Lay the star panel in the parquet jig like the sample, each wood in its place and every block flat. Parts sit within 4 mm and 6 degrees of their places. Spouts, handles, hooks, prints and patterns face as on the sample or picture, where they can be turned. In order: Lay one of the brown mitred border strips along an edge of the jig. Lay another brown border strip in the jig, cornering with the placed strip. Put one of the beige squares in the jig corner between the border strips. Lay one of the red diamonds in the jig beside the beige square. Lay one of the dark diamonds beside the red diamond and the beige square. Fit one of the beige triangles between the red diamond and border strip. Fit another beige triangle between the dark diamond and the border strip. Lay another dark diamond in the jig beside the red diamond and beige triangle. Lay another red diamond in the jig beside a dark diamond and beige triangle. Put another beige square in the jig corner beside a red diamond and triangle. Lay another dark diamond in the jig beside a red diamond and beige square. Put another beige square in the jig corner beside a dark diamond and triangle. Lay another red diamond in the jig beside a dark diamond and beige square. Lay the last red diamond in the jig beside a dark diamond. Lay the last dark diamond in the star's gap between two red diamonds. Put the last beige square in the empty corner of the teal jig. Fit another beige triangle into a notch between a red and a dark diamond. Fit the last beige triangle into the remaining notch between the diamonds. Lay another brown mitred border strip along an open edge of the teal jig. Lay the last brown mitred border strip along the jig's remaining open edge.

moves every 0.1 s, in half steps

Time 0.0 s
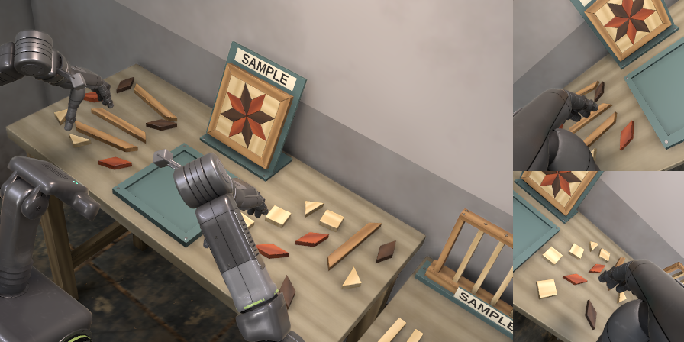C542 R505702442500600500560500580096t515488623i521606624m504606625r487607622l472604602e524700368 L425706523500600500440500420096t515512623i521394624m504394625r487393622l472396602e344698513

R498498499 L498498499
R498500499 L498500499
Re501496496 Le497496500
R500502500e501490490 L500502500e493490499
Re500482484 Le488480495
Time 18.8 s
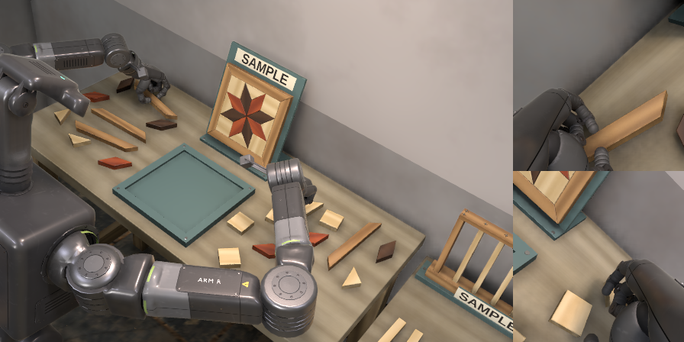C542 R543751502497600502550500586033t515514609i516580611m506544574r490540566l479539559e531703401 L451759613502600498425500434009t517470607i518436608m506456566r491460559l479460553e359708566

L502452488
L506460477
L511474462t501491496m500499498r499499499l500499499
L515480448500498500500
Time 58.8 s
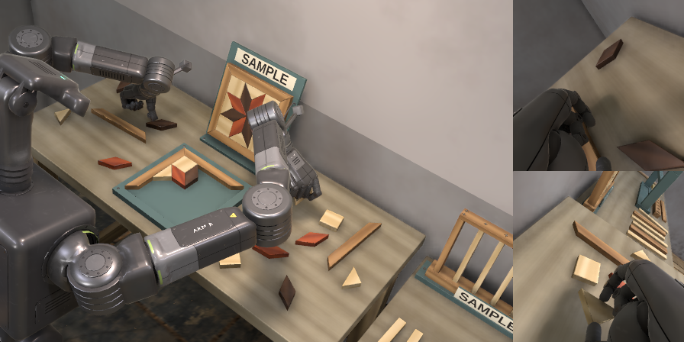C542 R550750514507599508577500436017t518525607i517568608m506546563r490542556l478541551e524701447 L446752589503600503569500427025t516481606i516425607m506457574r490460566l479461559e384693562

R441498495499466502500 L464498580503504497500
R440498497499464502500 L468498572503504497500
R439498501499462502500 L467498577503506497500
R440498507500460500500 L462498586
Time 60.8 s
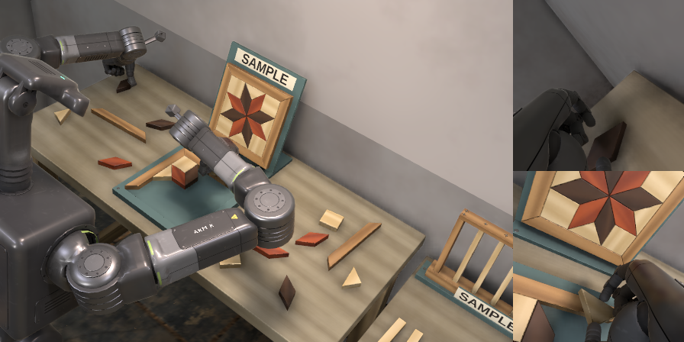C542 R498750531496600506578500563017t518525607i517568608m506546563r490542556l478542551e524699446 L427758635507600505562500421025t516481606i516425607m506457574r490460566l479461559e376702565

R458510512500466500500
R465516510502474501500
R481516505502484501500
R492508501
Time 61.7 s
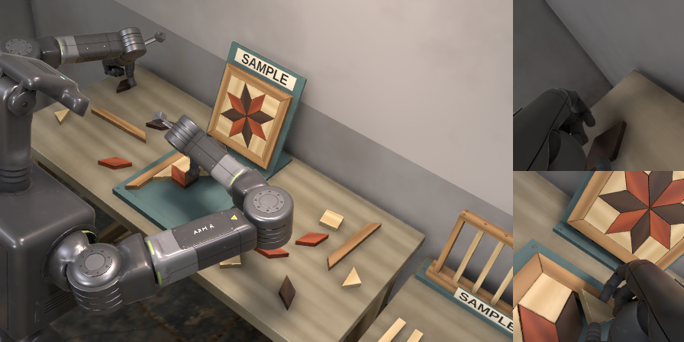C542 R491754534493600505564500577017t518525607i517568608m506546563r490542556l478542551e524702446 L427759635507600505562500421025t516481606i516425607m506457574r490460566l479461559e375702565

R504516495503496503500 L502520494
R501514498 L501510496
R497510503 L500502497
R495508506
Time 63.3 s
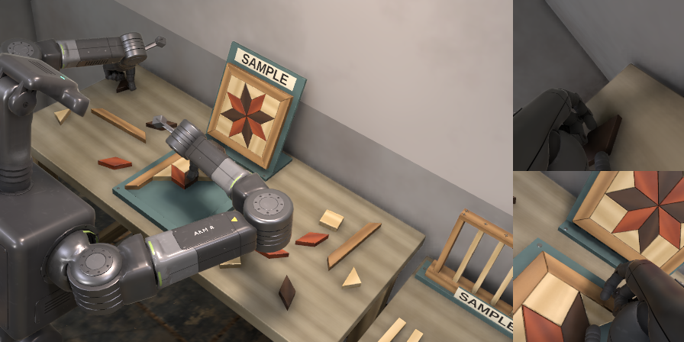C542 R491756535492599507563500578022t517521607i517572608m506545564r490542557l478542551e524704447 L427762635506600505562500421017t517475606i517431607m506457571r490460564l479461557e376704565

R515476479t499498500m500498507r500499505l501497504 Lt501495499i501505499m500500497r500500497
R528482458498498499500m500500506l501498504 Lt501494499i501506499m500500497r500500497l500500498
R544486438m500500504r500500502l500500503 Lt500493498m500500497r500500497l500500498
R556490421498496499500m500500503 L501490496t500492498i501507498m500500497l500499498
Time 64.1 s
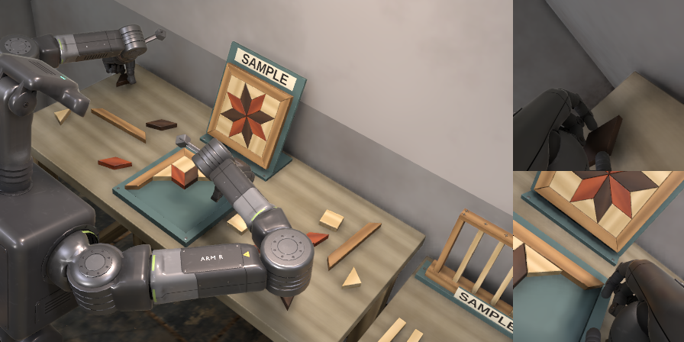C542 R508752512494600505560500580025t516519607i516574608m506543574r490540565l478539559e532703418 L428755634507600505561500421017t517475607i517431608m506456564r490459558l478459552e375701565

R562498411497496497500 L515464460500514500500m500499498r500499499l500499499
R563498412 L517478452500516500500
R565500411498496499500 L519486443500520500500
R562502414498496499500 L523492436500522500500r499499499
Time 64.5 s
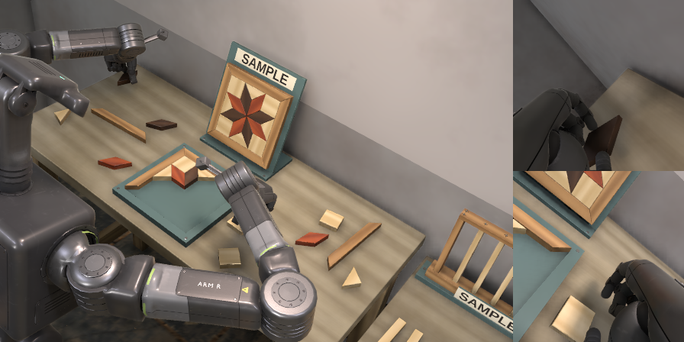C542 R521752495495600503559500581025t516519607i516574608m506543574r490540566l479539560e531706396 L431750625507600505552500415017t517475607i517431608m506455563r490459557l478458551e370698565

R559508417 L525496430498524499500
R552514426497498497500 L529498425497526500500
R542526441 L531498419499530502500
R528530461500498497500 L535498412500532500500
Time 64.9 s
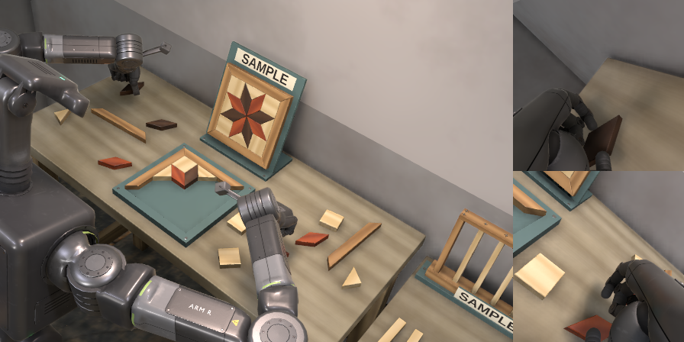C542 R531755480496600502557500582025t516519607i516574608m506543574r490540566l479539560e526708379 L437749610507600503536500407017t517475607i517431608m506455563r490458556l478458551e365697565

R515522479 L536498405500534500500
L538498396498536499500
L540498390499538502500
R497498500 L541500388499540502500
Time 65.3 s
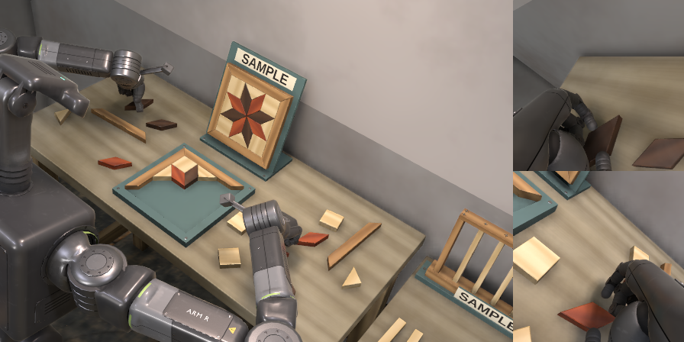C542 R534758477497600502557500582025t516519607i516574608m506543574r490540566l479539560e524709376 L444749591508600502513501401017t517475607i517431608m506455563r490458556l478458551e364697565

L544500388499542502500
L543498390497540500500
L543498387498540499500
L541498388500540500500
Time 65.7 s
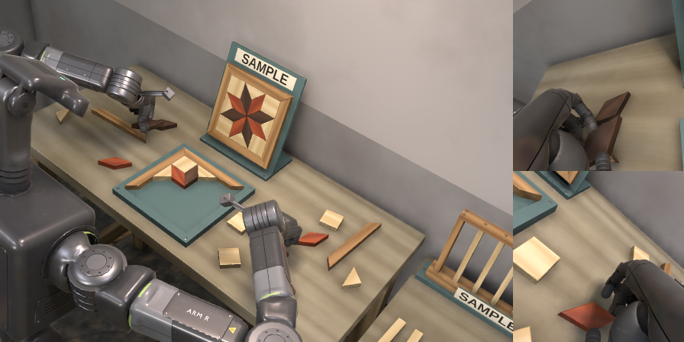C542 R534758477497600502557500582025t516519607i516574608m506543574r490540566l479539560e524709376 L453750569507600499486500401017t517475607i517431608m506455563r490458556l478458551e369697565

L541498388500540500500
L543498390499540502500
L543500387499540502500
L541500388500540500500
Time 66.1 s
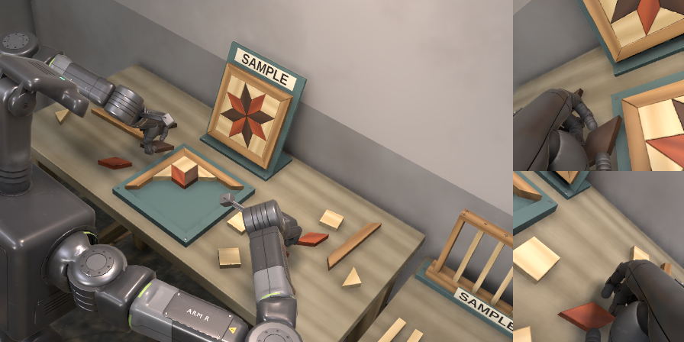C542 R534758477497600502557500582025t516519607i516574608m506543574r490540566l479539560e524709377 L462750547506600498460500409017t517475607i517431608m506455563r490458556l478458551e379697563

L539504394498538499500
L537506403498536499500
L529514422500528500500
L519516443500520500500
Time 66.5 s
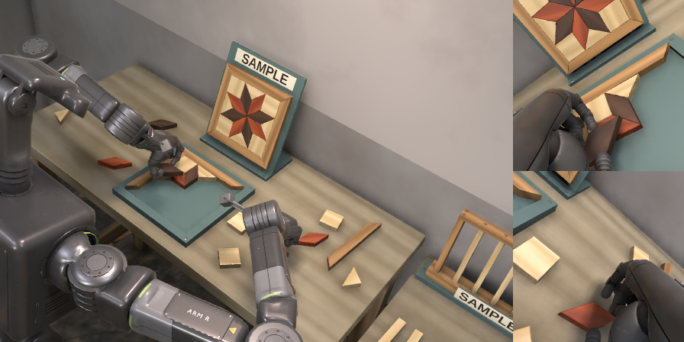C542 R534758477497600502557500582025t516519607i516574608m506543574r490540566l479539560e524709377 L469751528505600496439500421017t517475607i517431608m506455563r490458556l478458551e390699561

L509512471
L501502490498504499500
L497498500
hold
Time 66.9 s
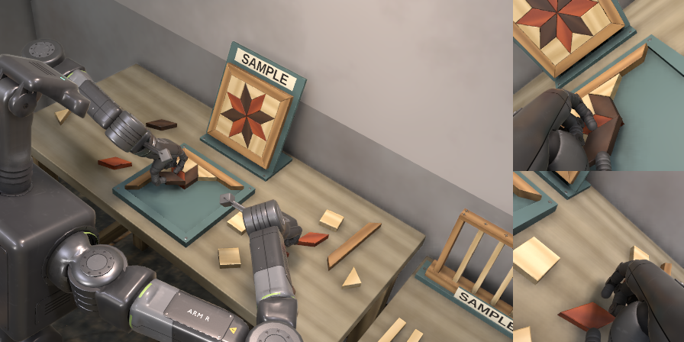C542 R534758477497600502557500582025t516519607i516574608m506543574r490540566l479539560e524709377 L470753524505600496436500424017t517475607i517431608m506455563r490458556l478458551e393700560

hold
R497508500 L496504502
R496520502 L495510503497502497500
R494524500 L493516505
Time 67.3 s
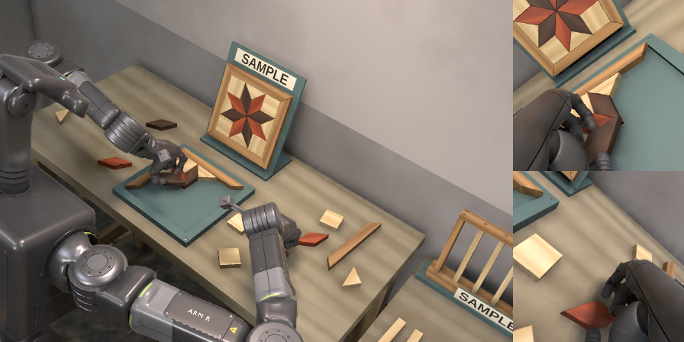C542 R533761477497600502557500582025t516519607i516574608m506543574r490540566l479539560e524710377 L470755524506600495435500424017t517475607i517431608m506455563r490458556l478458551e392701561

R496516502 L495516503
L497514503
R498500499 L499510504
L499506507
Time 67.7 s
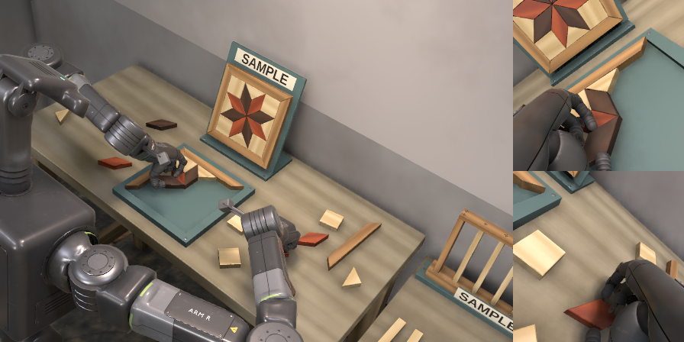C542 R533762477497600502557500582025t516519607i516574608m506543574r490540566l479539560e524710377 L470758525506600494435500424017t517475607i517431608m506455563r490458556l478458551e391703561

L498504509
R497498500
hold
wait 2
Rt501503500i501496500 Lt500494498i501505498
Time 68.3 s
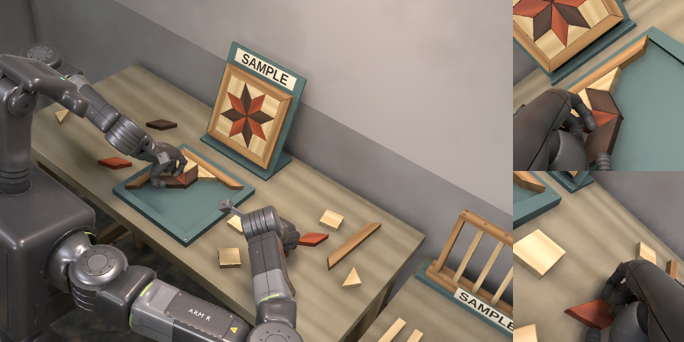C542 R533762477497600502557500582025t516519607i516574608m506543574r490540566l479539560e524710377 L470758526506600494435500424017t517475607i517431608m506455563r490458556l478458551e390704561

Rt501509500i501495500 L499496502t500499500i500501500
Rt501510500i501495500 L499494502t500501500i500499500
Rt500505500i500495500 L497492500t500502500i500498500
Rt499497499i500498499 L497488500t500502500i500497500
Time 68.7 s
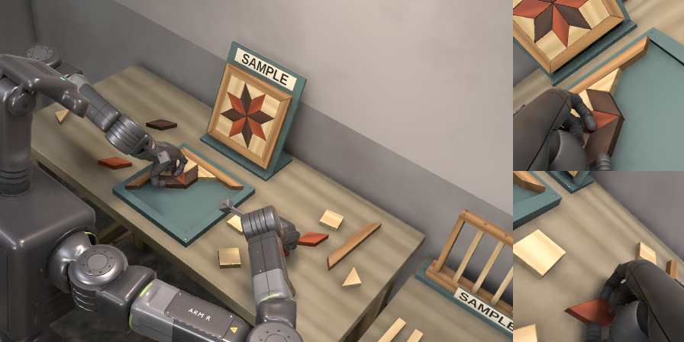C542 R533762478497600502557500582016t517526607i517570608m506543574r490540566l479539560e524710377 L470757526506600494435500424018t517476607i517431608m506455563r490458556l478458551e390703561

R497498500t500500498i501495498m500500498r500500498l500500498 L497482500t499504500i499496500m500500502r500501501l500501501
Rt500504497i501493496m500500497r500500497 L498476506i499496500m500501506r501503503l500500503
Rm500500497l501500497 L494476523500496500500r500501506l500501503
Rt500507498i501492498m500500497r500500497 L490480546500490500500m500500506r500500505l501503504
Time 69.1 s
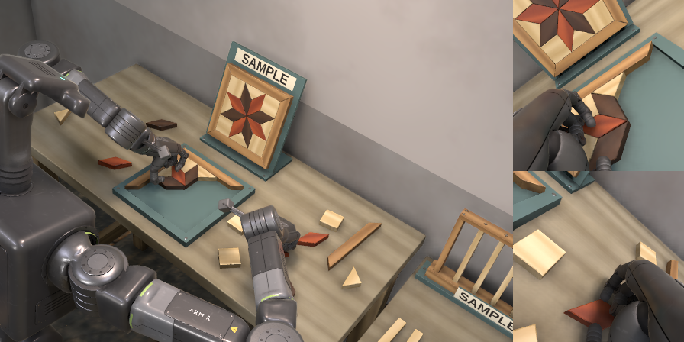C542 R533762478497600502557500582017t517524606i517568607m506543571r490540563l479539557e525710377 L470754528506600494435500424024t517480607i516426608m506456568r490460560l478459554e389702562

Rt501508498m500500497r500500497l501501498 L484484572502486501500m500500506r500501503l501502505
R497490500m500500497l500500498 L481490591502482501500r500500502
R497470500i502491497m500500497r500500497l500500498 L479494603502480501500m500500503r500500502l500499503
R493450505500498500500 L478496607502480501500r500500502l500500502
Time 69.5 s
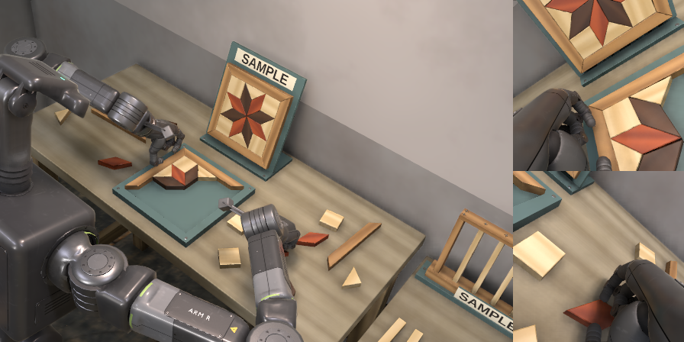C542 R533761478497600502557500582017t517524607i517568608m506544567r490540560l479540555e524710377 L467752544506600496444499417024t516480607i516426608m506456573r490460564l478461558e380702564

R482442519500492500500m500500497r500501497l500501498 L478496610502480501500r500500502
R465450536498486499500 L478496610502480501500
R447464557498478499500 L480500608502480501500
R434476573498470499500m500501498r500501498l500501498 L480502608503480503500
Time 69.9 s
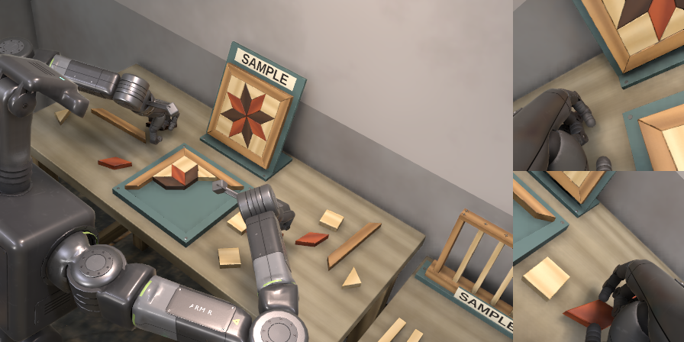C542 R527751484497600502549500587017t517524607i518568608m506544565r490541558l478541553e527708383 L464752566505600497456499410025t516480607i516426608m506456574r490460565l478461560e373703565

R426486582500466500500 L481508604503480503500
R424492585500466500500 L481514594502482501500
R421496585500466500500m500501499r500502499 L484526575502484501500
R420498587501466498500 L488530555502488501500
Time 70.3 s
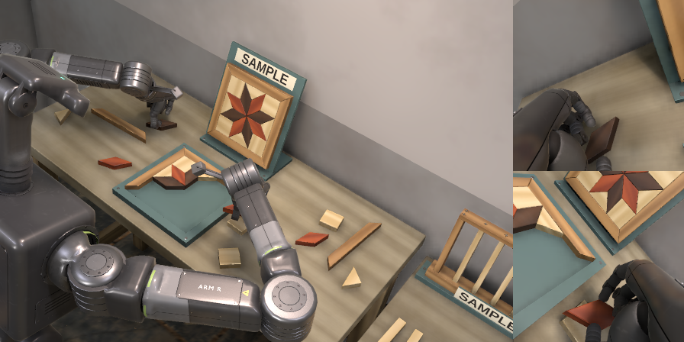C542 R513750500497600500528501596017t517524607i518568608m506545563r490542556l478541551e532707401 L460755585504600498468499405025t516480607i516426608m506456574r490460566l478461560e370706565

R421500585501464498500 L492522528
R422500583501466498500
R425502580501466498500
R430506574501470498500
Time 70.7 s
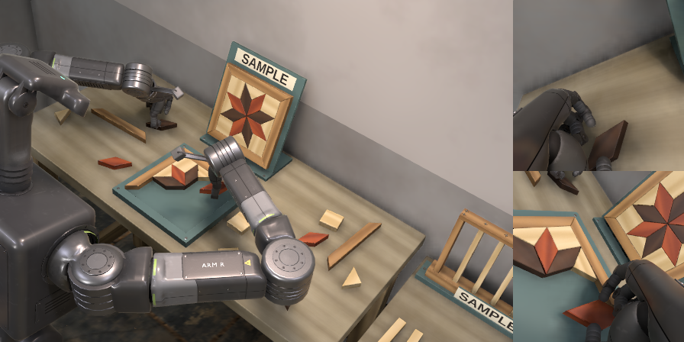C542 R498750517498600500505500600018t517524607i518568608m506545562r490543555l478541551e532707422 L459758589503600499470500405025t516480607i516426608m506456574r490460566l478461560e370707566

R444514560500476500500
R460516542502482501500
R479512519
R493502505
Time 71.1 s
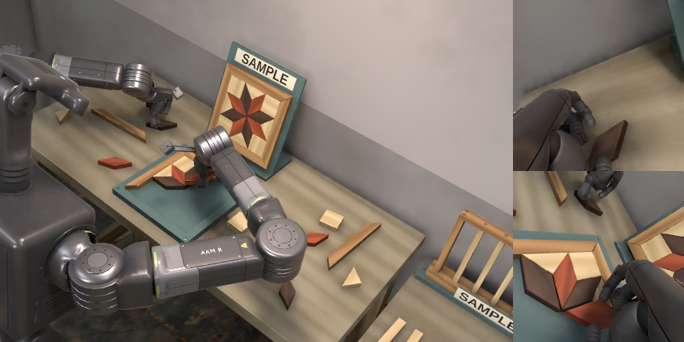C542 R490753527498600499491500600018t517524607i518568608m506545562r490543555l478541551e530709433 L459758589503600499470500405025t516480607i516426608m506456574r490460566l478461560e370707566

hold
hold
hold
R501504498500500503500
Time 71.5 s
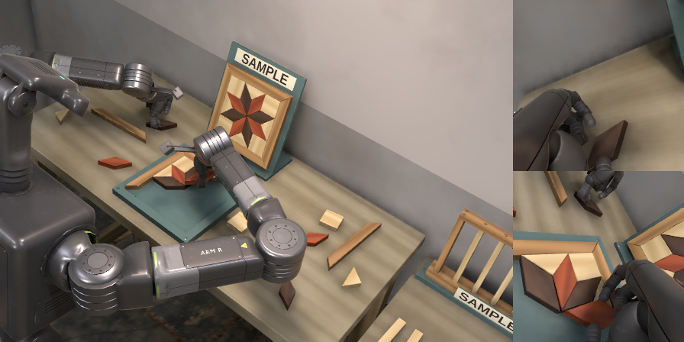C542 R490753527498600500492500600018t517524607i518568608m506545562r490543555l478541551e530709433 L459758589503600499470500405025t516480607i516426608m506456574r490460566l478461560e370707566

R503510500499502507500
R504514498
R501514498
R498512499
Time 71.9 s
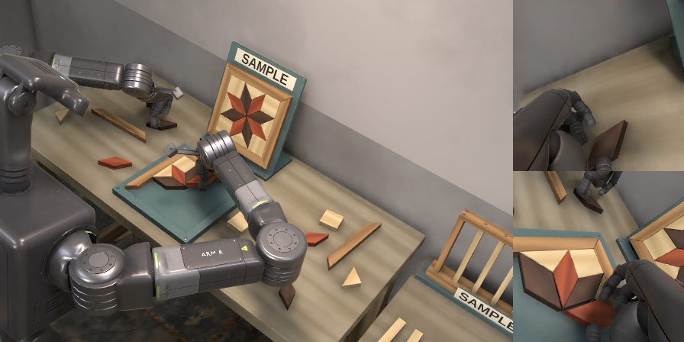C542 R490756527495600500493500600018t517524607i518568608m506545562r490543555l478541551e530711432 L460758589503600499470500405025t516480607i516426608m506456574r490460566l478461560e370707566

R497512503
R496508505
R498504506
R497500503
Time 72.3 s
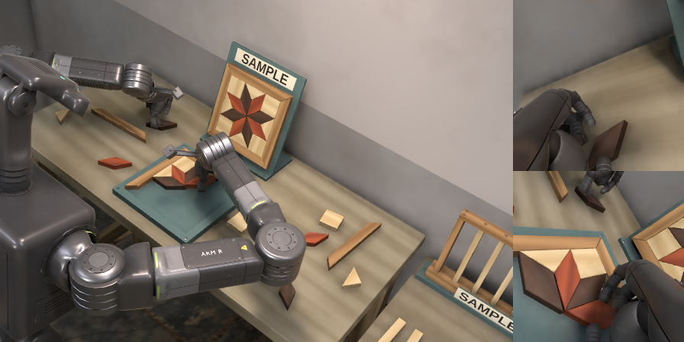C542 R490758528495600500493500600018t517524607i518568608m506545562r490543555l478541551e530712433 L459758589503600499470500405025t516480607i516426608m506456574r490460566l478461560e370707566

hold
hold
Rt500507497i501493497
Rt500503499i500497499
R498496499t500499500i500501500
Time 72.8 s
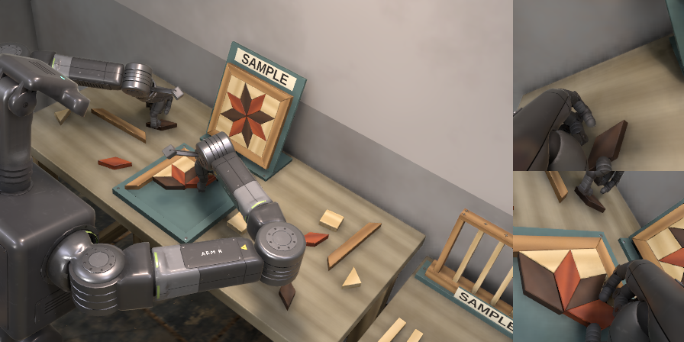C542 R490758528495600500493500600018t517524607i518568608m506545562r490543555l478541551e530712433 L460758588503600499470500405025t516480607i516426608m506456574r490460566l478461560e370707566

R500494500
R500490500t500498500i500502500
R500484497t499494500i499507500m500499504r500498504l500500502
R500478497t498489504i498511502m500498507l500499503
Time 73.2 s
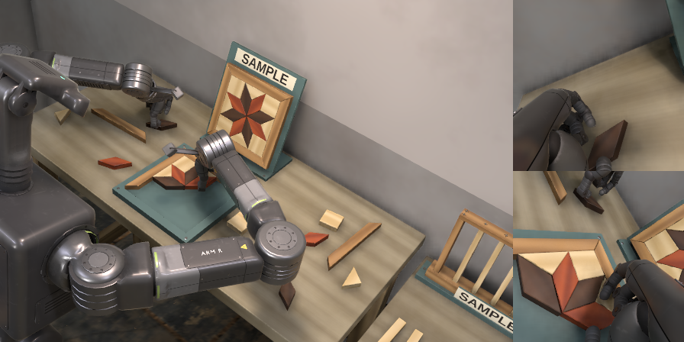C542 R490756528495600500493500600024t517519607i517573608m506545565r490542558l478541552e529711434 L459758589503600499470500405025t516480607i516426608m506456574r490460566l478461560e370707566

R504474493500504500500t498492502m500498507r500498507l501498506
R509476486500510500500m500500506r500500504
R518482476500516500500m500500505r500500504l500500503
R524488468500522500500i499501500l500500502
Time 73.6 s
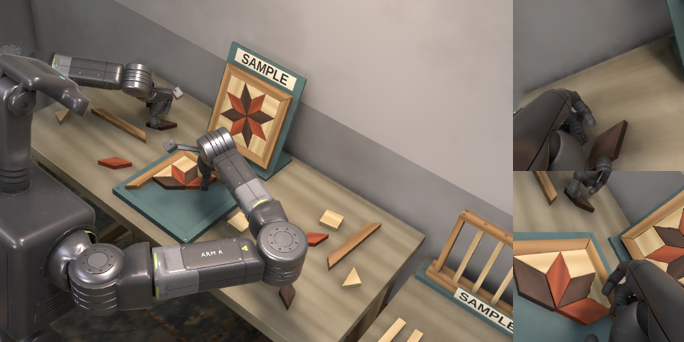C542 R492753525495600500500500600033t515513609i516580610m506543573r490541563l478540557e530709431 L459758589503600499470500405025t516480607i516426608m506456574r490460566l478461560e370707566

R529492462500526500500r500500502
R532494459500530500500
R536496457500532500500r500499501l501500501
R539498454498534499500r500499501
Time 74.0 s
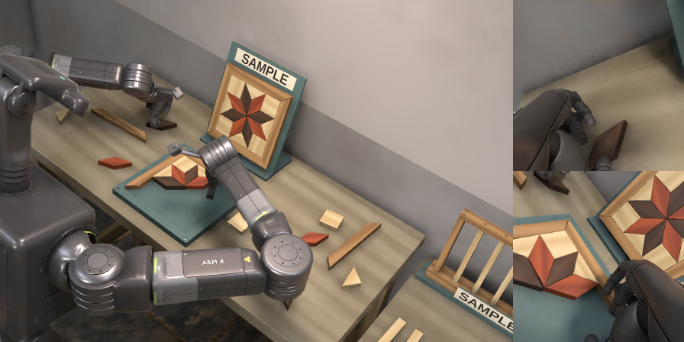C542 R499752518495600501521500598034t515513609i515580610m506543574r490541565l479539559e532709423 L459758588503600499470500405025t516480607i516426608m506456574r490460566l478461560e370707566

R540498452498534499500
R538498451498536499500
R540498450500536497500
R540500450500536497500
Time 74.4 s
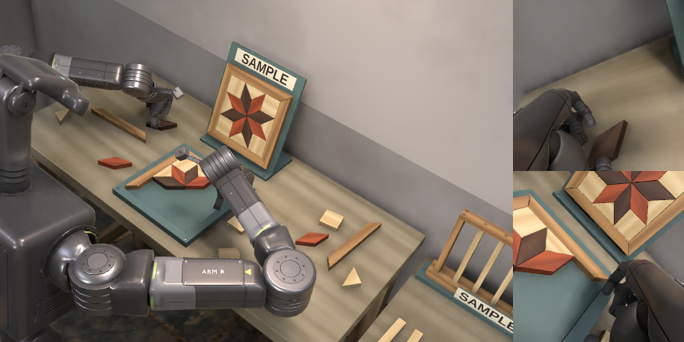C542 R507752508496600502544500590034t515513609i515580610m506543574r490540566l479539559e532709414 L460758588503600499470500405025t516480607i516426608m506456574r490460566l478461560e370707566

R538504451498534499500
R537508453500534500500
R532518459498530499500
R525526467498524499500
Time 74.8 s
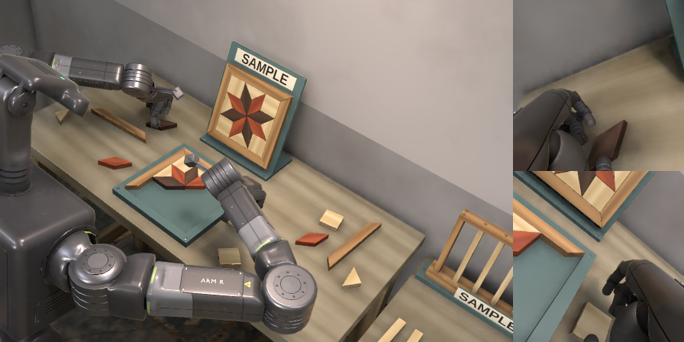C542 R514754499497600502562500578034t515513609i515580610m506543574r490540566l479539559e532709406 L460758588503600499470500405025t516480607i516426608m506456574r490460566l478461560e370707566

R514524480498514499500
R506512492500506500500
hold
R498498499
L498498499
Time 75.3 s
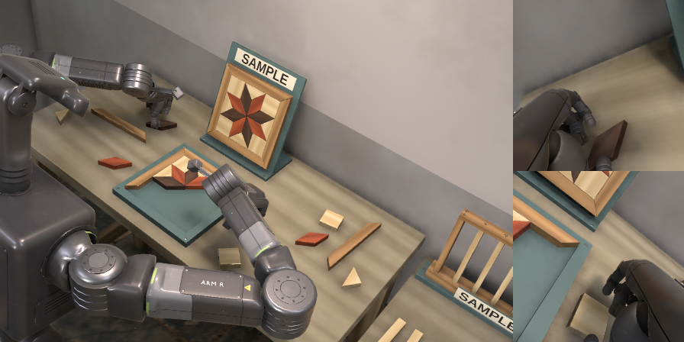C542 R516757498497600502566500576034t515513609i515580610m506543574r490540566l479539559e532711404 L460758588503600499470500405025t516480607i516426608m506456574r490460566l478461560e370707566

R498504499
R497518500
R497530500
R498526499
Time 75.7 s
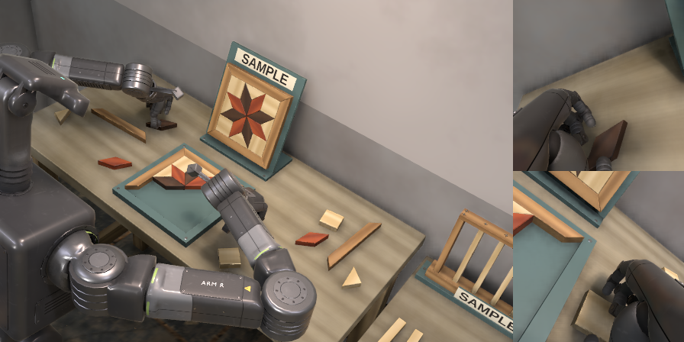C542 R516761498497600502565500576034t515513609i515580610m506543574r490540566l479539559e532712405 L460758588503600499470500405025t516480607i516426608m506456574r490460566l478461560e370707566

R498512499
R498502499
hold
hold
Rt501505497i501496497
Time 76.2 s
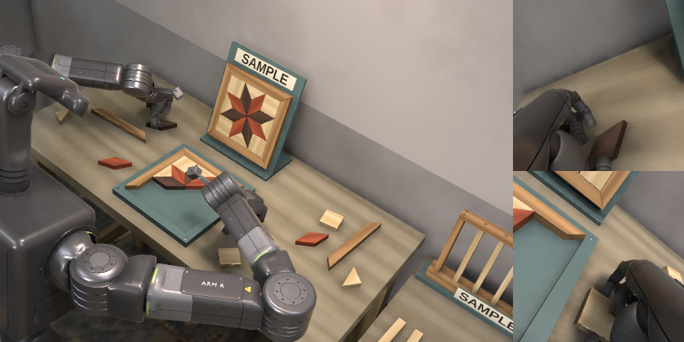C542 R516762498497600502565500576033t515513609i515580610m506543574r490540566l479539559e532713404 L460758588503600499470500405025t516480607i516426608m506456574r490460566l478461560e370707566

Rt501506497i501495497
R498498499t501505498i501495498
Ri500498500
Rt500503499i500497499
Rt500504499i500496499m500500498r500500498l500500498
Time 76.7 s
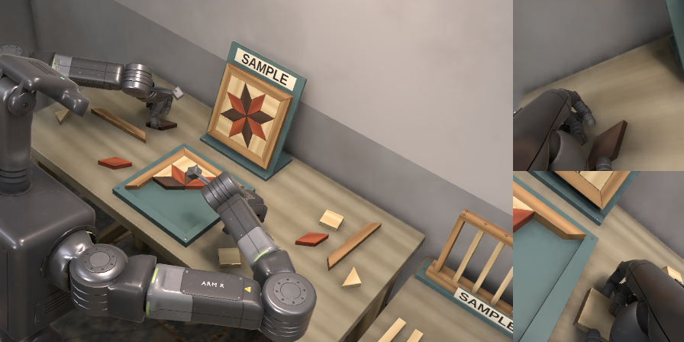C542 R516762498497600502565500576026t516518606i516576608m506543574r490540565l479539559e532713404 L460758588503600499470500405025t516480607i516426608m506456574r490460566l478461560e370707566

Rt500504499m500500497r500500497
Rm500500497l500500497
R498492499m500500497r500501498
R500470500r499501498
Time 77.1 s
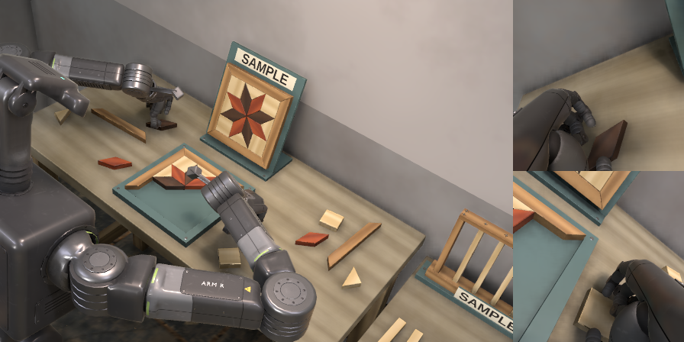C542 R516762498497600502565500576026t516519606i516576608m506543570r490541562l479540556e532713404 L460758588503600499470500405025t516480607i516426608m506456574r490460566l478461560e370707566

R497450503
R490442515t501505499i501495498m500501498r500500498l500501499
R480450527
R470464545498498499500t500506499i501493498m500500497r500501498l500501498
